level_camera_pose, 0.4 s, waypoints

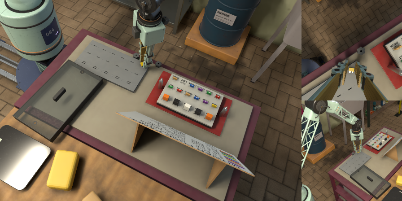R 46 891 706, 0 100 0, 39 0 -92, 25. Base. Camera 1800, 7 87 49, 100 -8 0
R511723427500600500539500408025 B500500500

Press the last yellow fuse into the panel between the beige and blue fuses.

R511723427500600500539500408000
